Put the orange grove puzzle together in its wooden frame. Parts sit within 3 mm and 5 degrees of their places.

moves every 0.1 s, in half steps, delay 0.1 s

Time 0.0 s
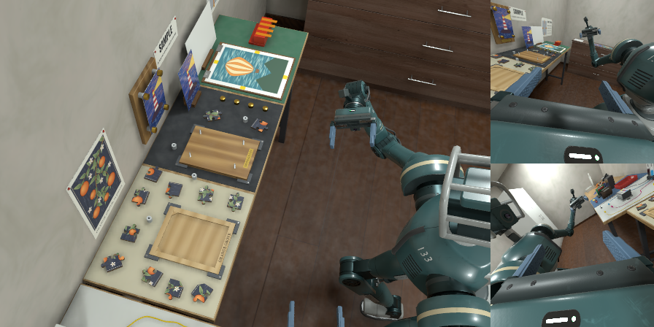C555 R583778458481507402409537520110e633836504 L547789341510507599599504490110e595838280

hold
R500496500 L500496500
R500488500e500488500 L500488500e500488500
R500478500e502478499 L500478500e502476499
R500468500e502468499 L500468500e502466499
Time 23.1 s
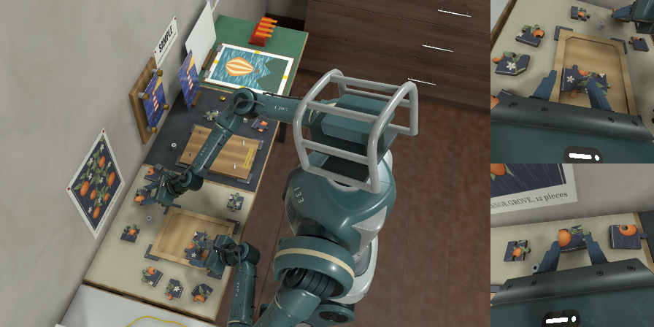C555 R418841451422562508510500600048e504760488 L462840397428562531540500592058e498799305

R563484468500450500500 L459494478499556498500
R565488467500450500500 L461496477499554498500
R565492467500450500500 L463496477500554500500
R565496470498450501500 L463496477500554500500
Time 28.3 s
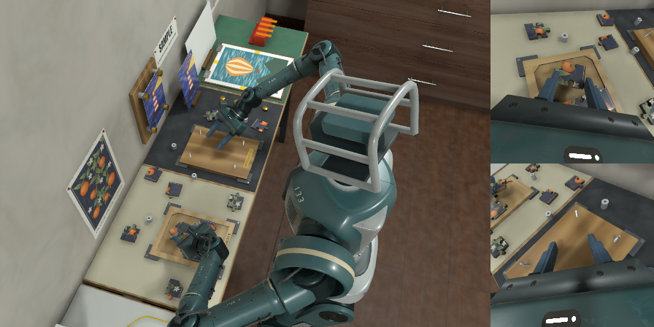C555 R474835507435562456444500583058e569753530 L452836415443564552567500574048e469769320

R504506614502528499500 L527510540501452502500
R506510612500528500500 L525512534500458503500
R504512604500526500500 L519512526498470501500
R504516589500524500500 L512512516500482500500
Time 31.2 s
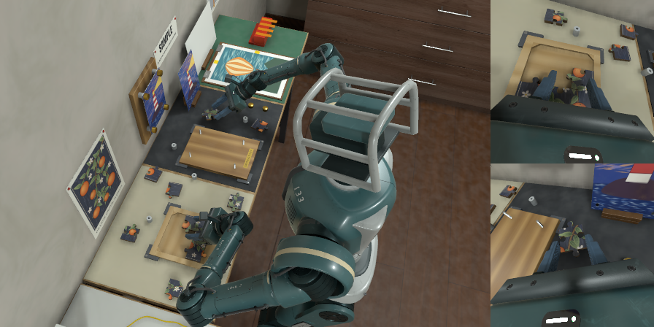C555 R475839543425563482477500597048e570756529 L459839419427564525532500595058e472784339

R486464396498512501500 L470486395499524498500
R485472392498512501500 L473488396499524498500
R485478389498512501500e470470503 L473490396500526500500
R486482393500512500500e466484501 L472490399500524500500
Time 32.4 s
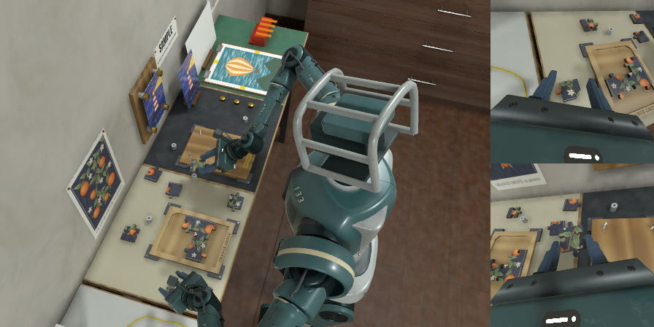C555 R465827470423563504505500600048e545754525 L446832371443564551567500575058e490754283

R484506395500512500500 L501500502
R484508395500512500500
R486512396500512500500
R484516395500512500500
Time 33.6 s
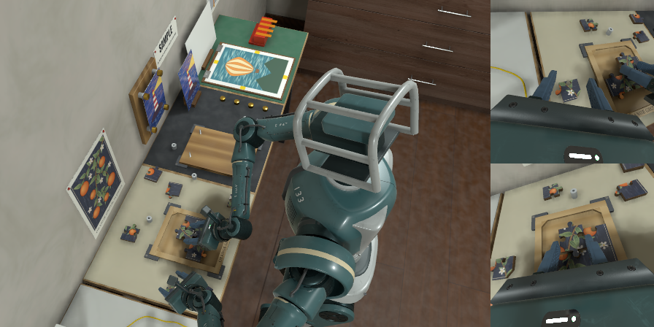C555 R457841414426563522528500596048e506781473 L446832371443564551567500575058e490754283

hold
hold
R498504501
R498510501
R500512500
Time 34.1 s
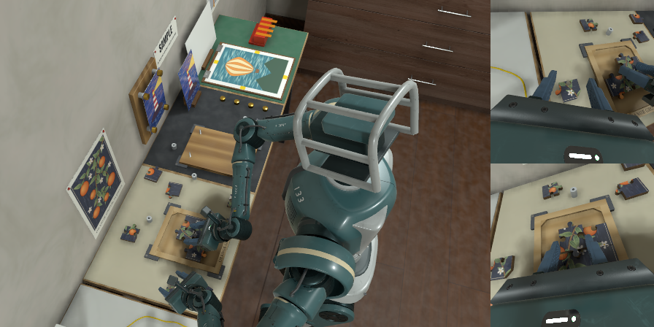C555 R457841414426563522528500596048e507781473 L446832371443564551567500575058e490754283

R500508500
R500506500
R500504500
R500504500
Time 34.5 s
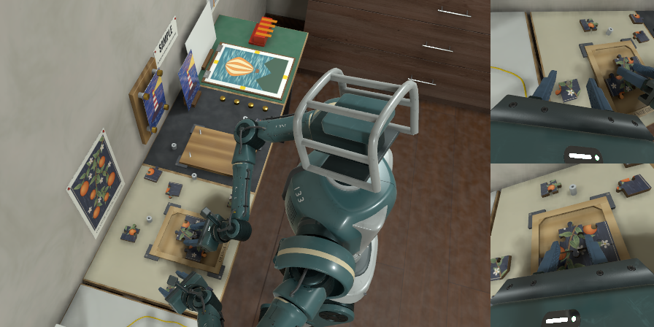C555 R457843414426563522528500596048e507782472 L446832371443564551567500575058e490754283

R500504500500498500510
hold
hold
hold
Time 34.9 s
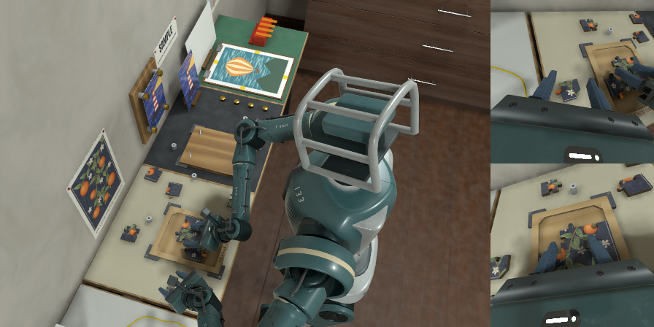C555 R457844414425563521527500596058e507782472 L446832371443564551567500575058e490754283

hold
R500496500
R504490502499504498500
R514482512500518500500
R528478524500534500500
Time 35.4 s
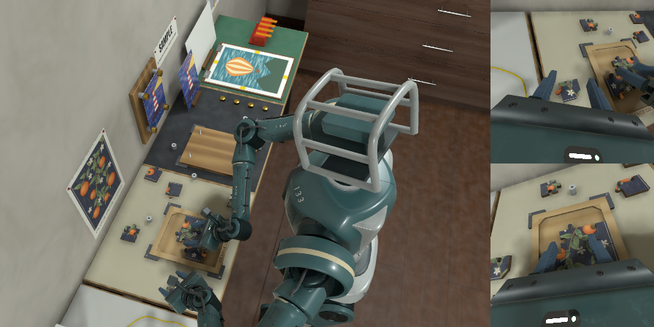C555 R457843414426564522528500596058e507782473 L446832371443564551567500575058e490754283

R539480533499548498500
R543486538499556498500
R543494538500554500500
R542496534500550500500e500508480
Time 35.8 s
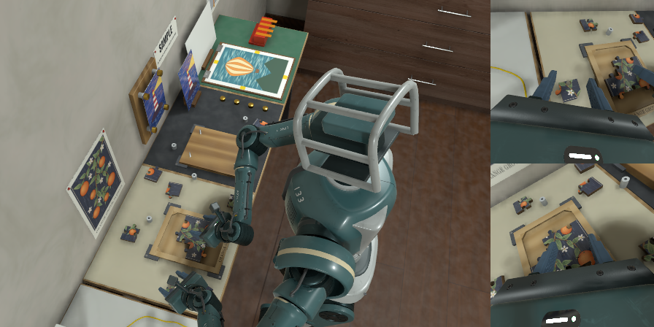C555 R465839421438564544558500581058e509786469 L446832371443564551567500575058e490754283

R543498531499550498500e462450476
R545498537500554500500e443414470
R545496541500558500500e457424475
R548498542499560498500e475450486
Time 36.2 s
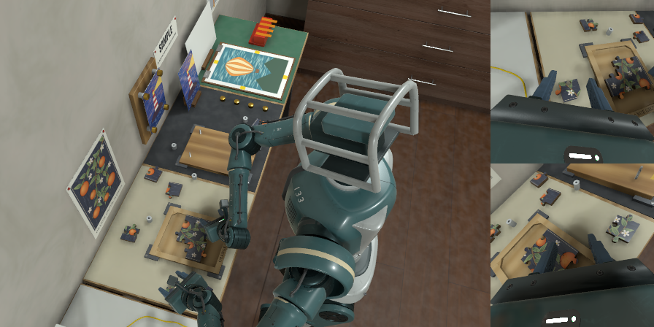C555 R476838430463564567588501547058e503778464 L446832371443564551567500575058e490754283

R550502540499560498500e486468498
R550504540499560498500e494482512
R548504539499558498500e499488518
R542506534500552500500e499484523
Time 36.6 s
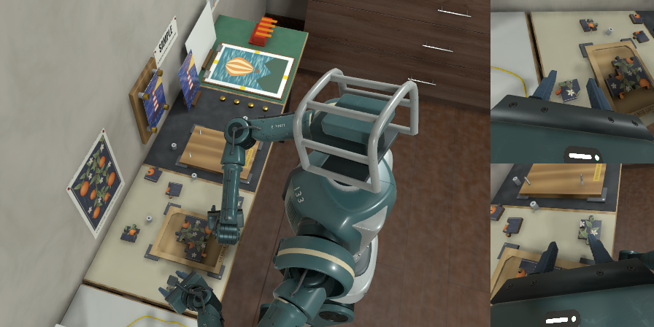C555 R486838438493565576600500509058e499770464 L446832371443564551567500575058e490754283

R533508525500542500500e499486518
R523508518500528500500e499492513
R513506511500514500500e499494506
R505504504
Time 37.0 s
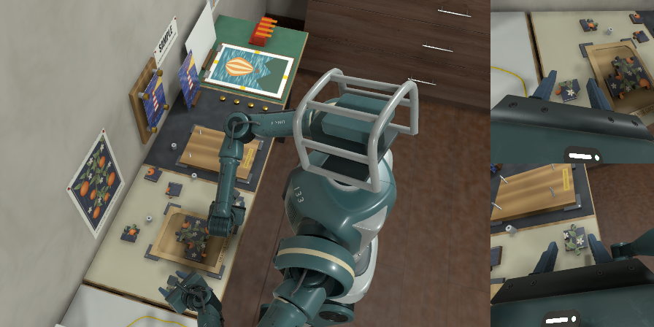C555 R494840444518565574597500476058e499768468 L446832371443564551567500575058e490754283

hold
hold
hold
R504512505e498496497
R506524508e496490495
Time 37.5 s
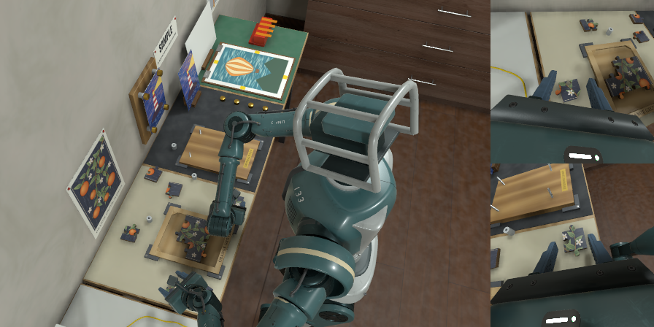C555 R494840444519565573597500475058e499768468 L446832371443564551567500575058e490754283

R503526508e498498494
R500520503
R500512500
R500508500500500500484
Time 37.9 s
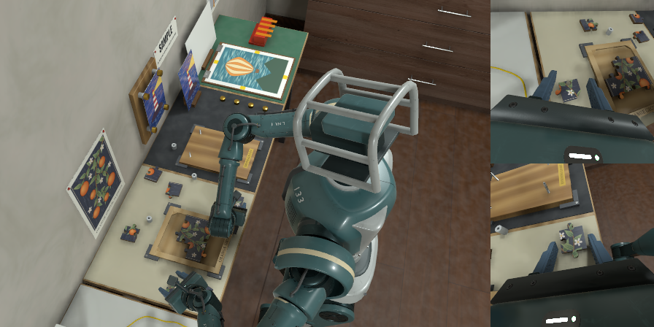C555 R495845445519565573597500475058e499767466 L446832371443564551567500575058e490754283

hold
hold
hold
hold
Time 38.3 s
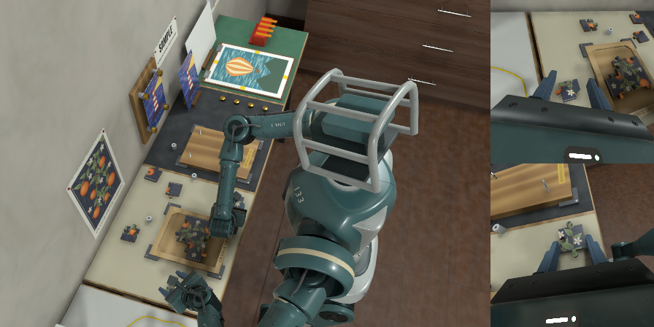C555 R495846445519565574597500475049e499768466 L446832371443564551567500575058e490754283

R500494500499500498492
R499486498500496500500
R489476496500482500500
R480470493500468500500
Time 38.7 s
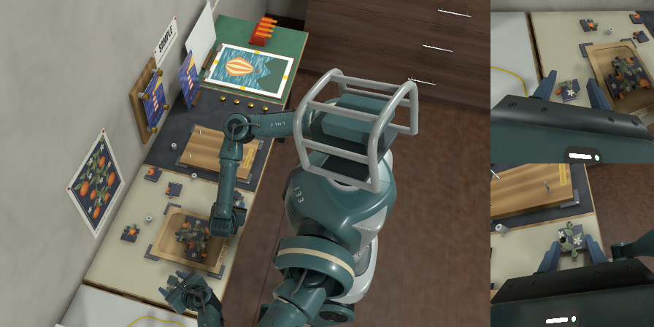C555 R495845445518565573597500476048e499767466 L446832371443564551567500575058e490754283

R470474490500454500500
R466480488500444500500
R465486486500442500500
R464490485500442500500e491462484
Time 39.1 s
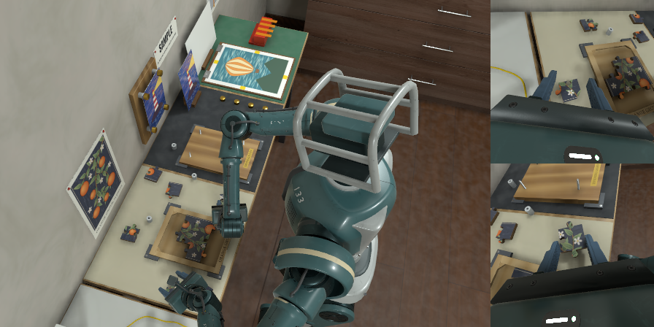C555 R489839443493566575600500509048e496761464 L446832371443564551567500575058e490754283

R464492485500442500500
R464492485500442500500
R464494485500442500500
R464496485500440500500e499474516
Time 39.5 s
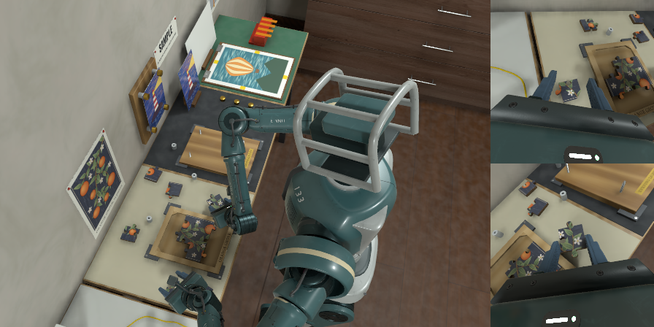C555 R479837439457566562582500557048e495753462 L446832371443564551567500575058e490754283

R465496483500442500500e503484530
R465496483500442500500e508496548
R465498483499442498500e515504564
R468498484497442500500e521506576
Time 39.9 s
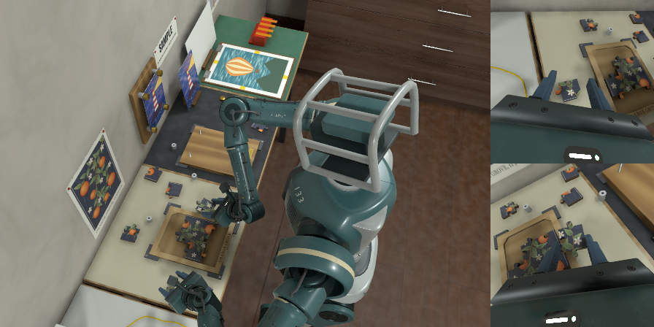C555 R472836436436565540553500585048e495749468 L446832371443564551567500575058e490754283

R467498482498442501500e527508580
R466498481500442500500e533510578
R464500482500440500500e541512582
R465500483498440501500e545512578
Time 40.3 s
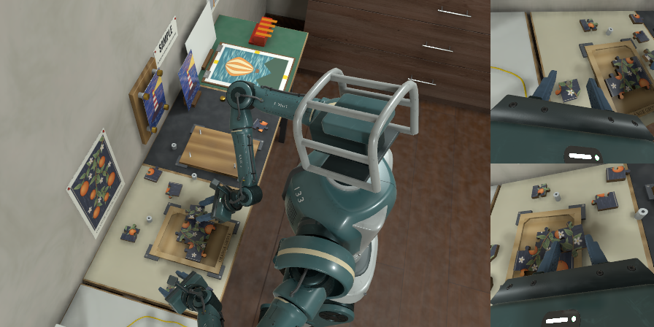C555 R464836431425566504506500600048e501751485 L446832371443564551567500575058e490754283

R465500483498442501500e538500562
R467500482498442501500
R467500482498440501500
R467502482500440500500
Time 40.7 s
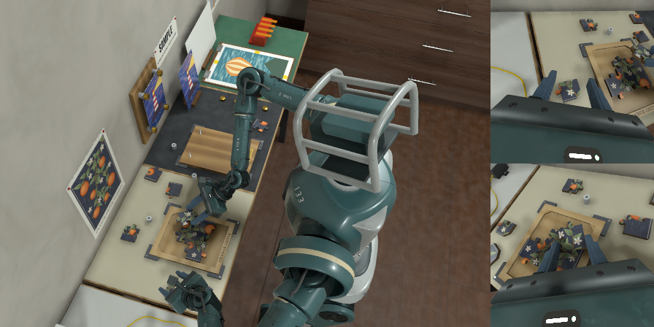C555 R457836428430565471462500592048e509751498 L446832371443564551567500575058e490754283

R468504484500442500500
R470506483500442500500
R471506481500442500500
R473508483500444500500
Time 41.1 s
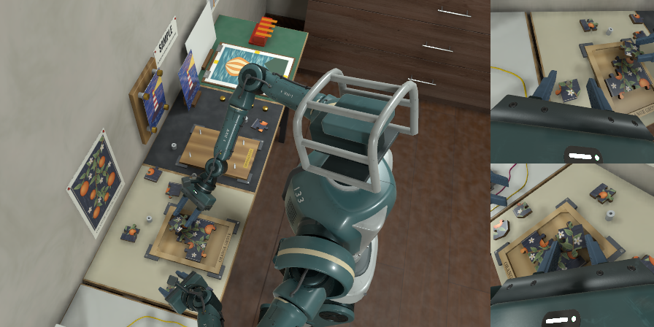C555 R450837424450565444425500566048e510749500 L446832371443564551567500575058e490754283

R475512486500448500500
R479514488500454500500
R484514492500466500500
R491512494500480500500
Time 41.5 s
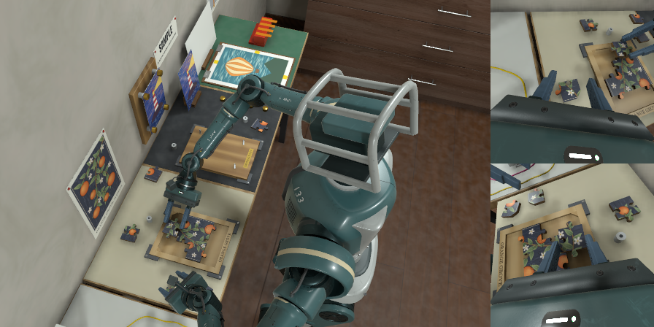C555 R445839422471565430407499537048e509759497 L446832371443564551567500575058e490754283

R496508495500490500500
R499502498
hold
hold
R501504502
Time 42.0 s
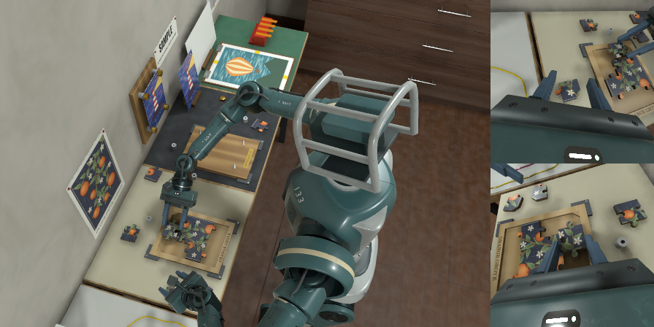C555 R443841421479565427404500528048e508763494 L446832371443564551567500575058e490754283

R500508503
R500510503
R500508500
R502506499
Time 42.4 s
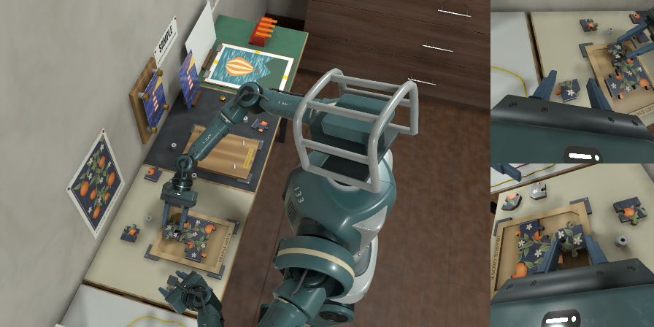C555 R443843421478565427404500528048e509764494 L446832371443564551567500575058e490754283

R500504500
R500504500
R500504500500500500510
hold
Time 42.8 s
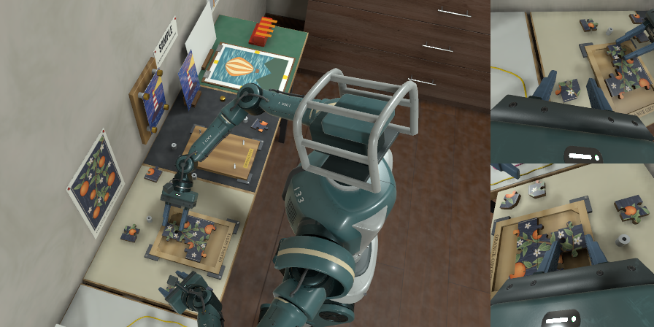C555 R444844421478565427404500528048e509765493 L446832371443564551567500575058e490754283

hold
hold
R500500500
R500496500
R497490500500502500500
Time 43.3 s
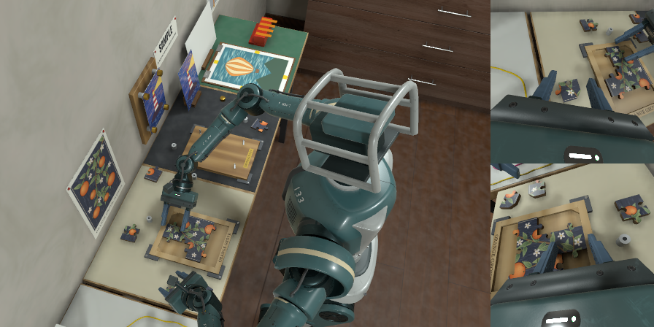C555 R444844421478565427404500528058e509765493 L446832371443564551567500575058e490754283

R486482498500518500500 L500504500500508500500
R474478495498534501500 L500508497500518500500
R465480493498548501500 L501510494500532500500
R460488492499556498500 L501510494500544500500
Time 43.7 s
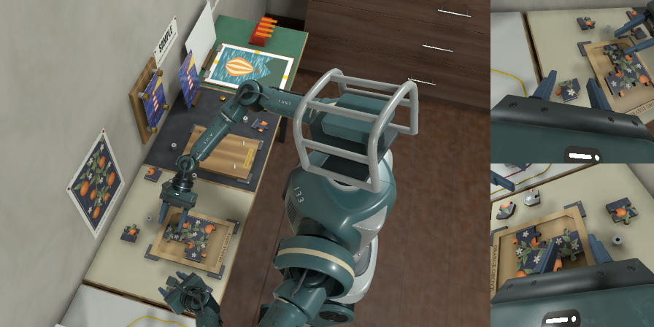C555 R440840421469565431409499541058e508761494 L446833371446564555571500570058e491753282

R456492490499560498500 L501510494499550498500
R455494493498558501500e464458445 L502510496499554498500
R456496498500558503500e466468438 L502510496500556500500
R458498496501560502500e470482433 L505510494500556500500
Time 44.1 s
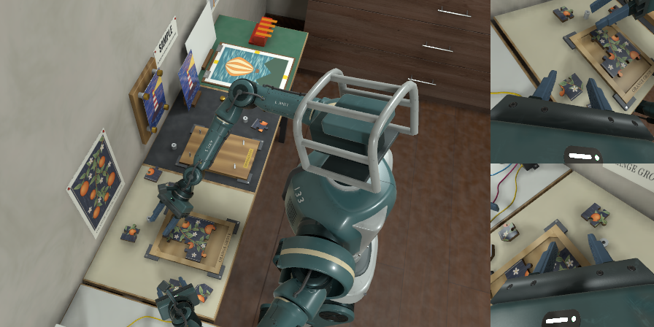C555 R431838419442564450435500576058e502752486 L446835370470564571592500539058e490750283

R456500495501560502500e477502435 L505508494500556500500e478510521
R458502496500558500500e486524443 L501506494500554500500
R459504495500558500500e493550450 L504512492499552498500
R459504495501558502500e498560447 L504510495500546497500
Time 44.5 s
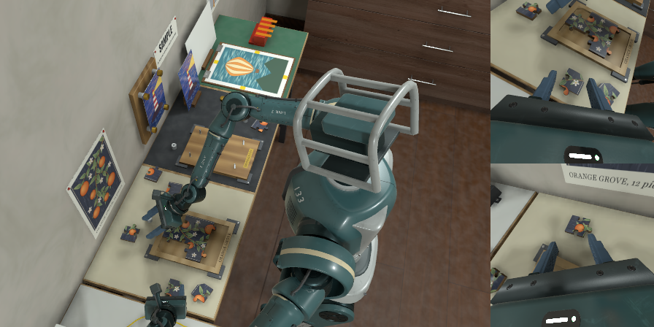C555 R421838418425564480475500597058e497752473 L446837369501564577600501498058e485751287

R462506496501552502500e501560437 L503508498500532497500
R468506494500546500500e505552432 L502508499500520500500
R478510497500534500500e505536439
R487510499500522503500 L502502499500502500500
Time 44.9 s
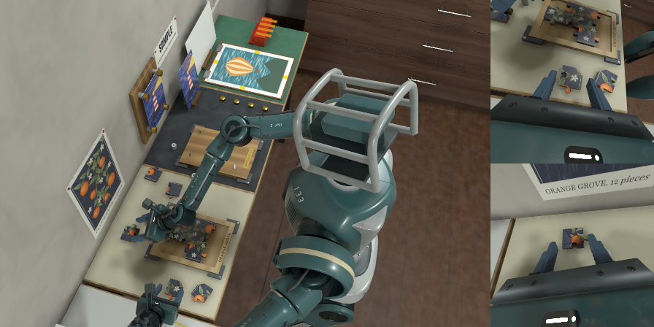C555 R414839417423563508510500599058e497764459 L447838368521564574596500473058e479753294

R493504500500510503500
hold
R500500500500500500500
hold
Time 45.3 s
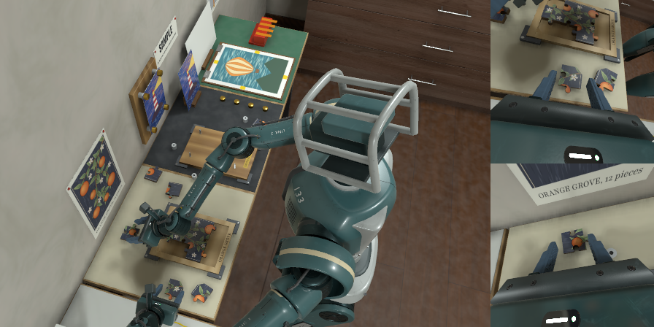C555 R411841416425563519525500597058e497768453 L447839368523564574596500471058e479753294

R500502500
R496512501
R491522502500498500500e511528492
R494522499e511530492
R498518501
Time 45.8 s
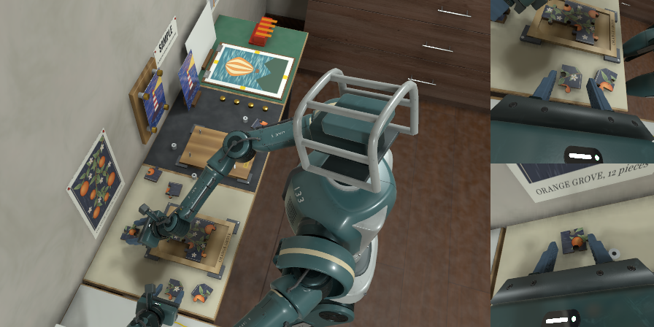C555 R410843416425563519524500597058e498770452 L447839368523564574596500471058e479753294

R499512498
R500508500500500500484
hold
hold
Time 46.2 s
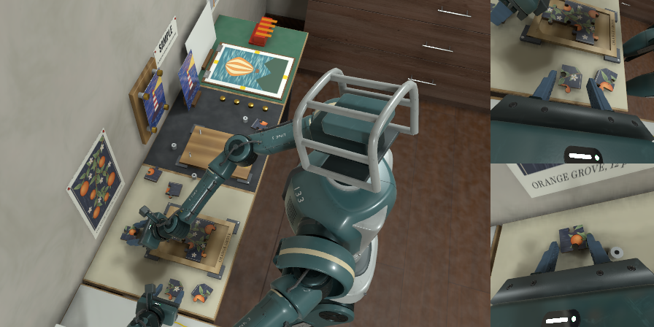C555 R410846416425563518524500597054e500773450 L447839368523564574596500471058e479753294

hold
hold
R500494500500500500492
R503486500500498500500
R517470500500488500500
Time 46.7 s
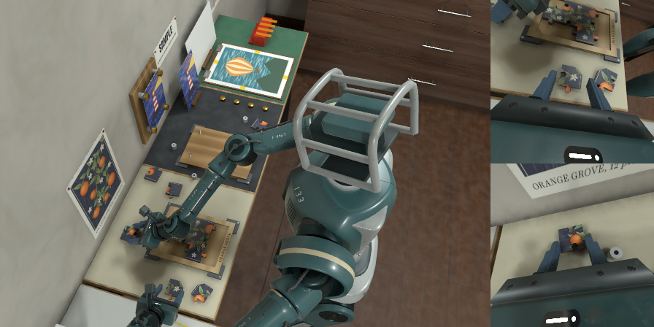C555 R410845416425563518524500597048e499773451 L447839368523564574596500471058e479753294

R535456497500476500500
R555458497500464500500
R571468492500454500500
R580476491500450500500
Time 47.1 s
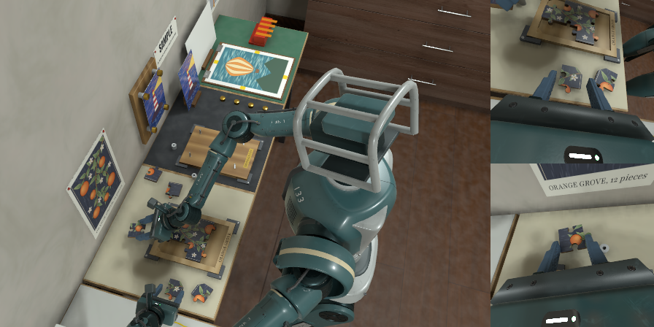C555 R418838416423563506507500600048e498765466 L447839368523564574596500471058e479753294

R583484491500448500500
R583490491499446498500
R586492491499444498500
R586496491500444500500
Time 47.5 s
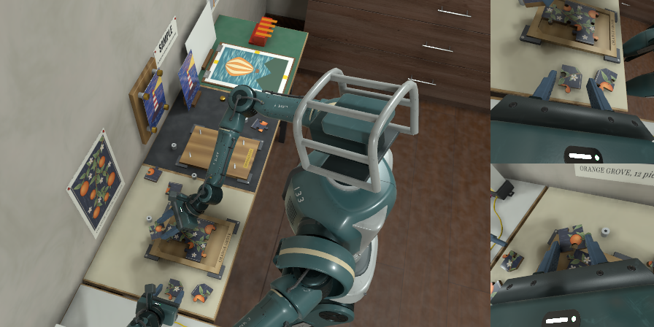C555 R438833414428563472464500593048e502758485 L447839368523564574596500471058e479753294

R584500490500446500500
R587502490500446500500
R587504493500446500500
R584510493500446500500
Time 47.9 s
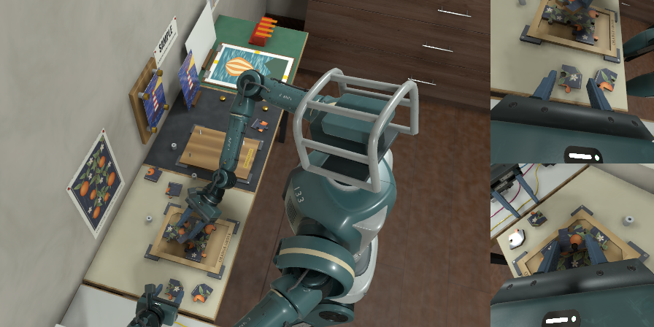C555 R457833412445563445429500571048e509754498 L447839368523564574596500471058e479753294

R583516491499446498500
R578520492499452498500
R566524496500458500500
R545526497500470500500
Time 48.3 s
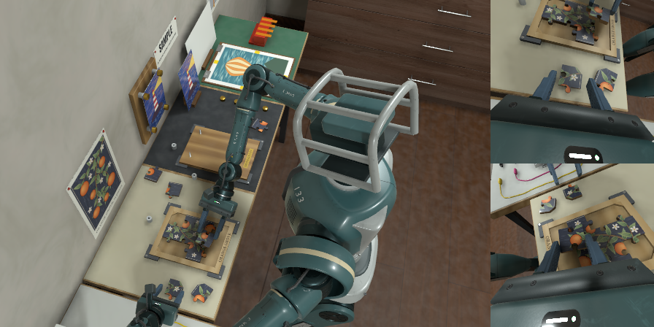C555 R475837411470563428408500539048e514754504 L447839368523564574596500471058e479753294

R524526499500484500500
R510516500
hold
R499500498502500499500
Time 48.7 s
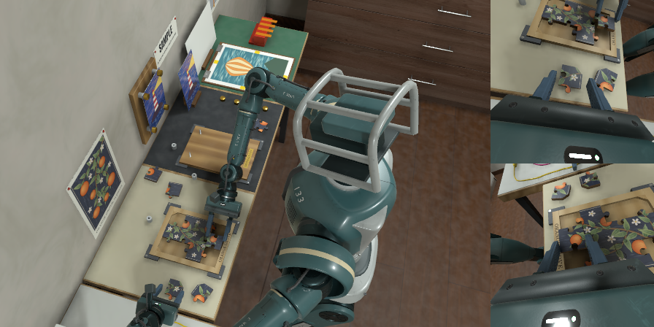C555 R480841411478563425404500528048e515757504 L447839368523564574596500471058e479753294

hold
hold
R498502501500502500500
R497506500500504500500 L501502502
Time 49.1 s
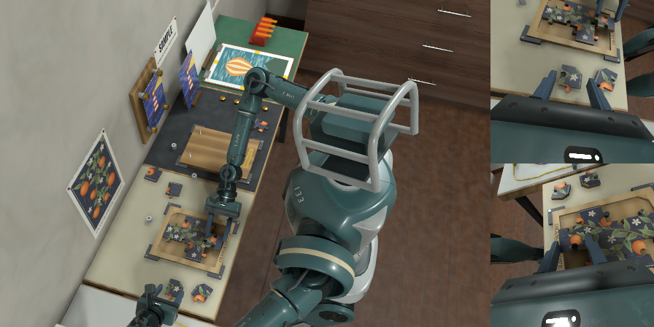C555 R479841410478563426404500528048e514757504 L447839368523564574596500471058e479753294

R499508498 L502514506
R500508500 L502524509500498500500
R500506500 L500524507
R500504500 L501518504
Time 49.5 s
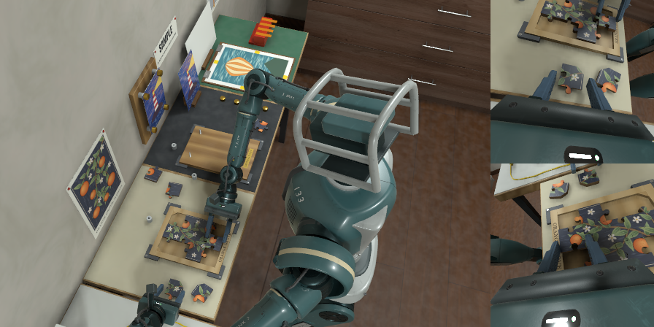C555 R479843410477563426405500530048e515758503 L447842369522564574596500472058e478755295

R500504500 L501512502
R500504500500500500510 L499508498500500500484
hold
R500502500
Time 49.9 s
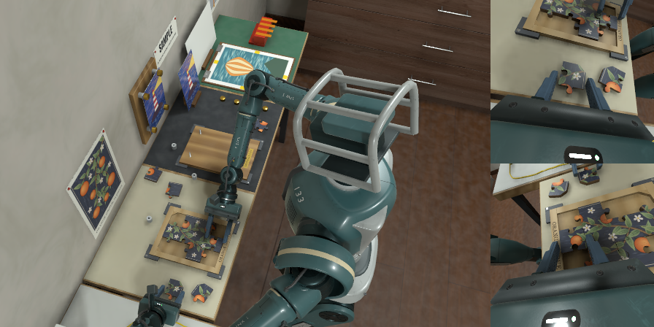C555 R479844410477563426405500530055e515759503 L447845369522564574596500472050e478757296

hold
R500500500
R500496500 L500494500500500500492
R501488504500502500500 L501486504500496500500
R509474526500510500500 L501476522500484500500
